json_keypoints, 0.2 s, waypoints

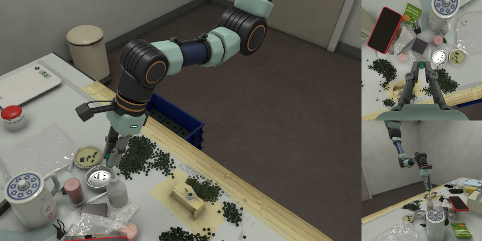R 174 -547 182, 7 -42 -90, -99 -17 0, 15. Base. Camera 647 -597 739, -65 30 -70, 41 91 1
{"arm": {"points": [165.2, -496.1, 290.1, 191.1, -543.9, 181.7, 157.1, -549.7, 181.6]}, "base": [0.0, 0.0, 0.000]}

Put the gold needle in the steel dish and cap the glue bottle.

{"arm": {"points": [166.1, -496.2, 261.0, 184.3, -545.4, 152.6, 164.2, -548.6, 152.6]}, "base": [0.1, 0.1, 0.000]}
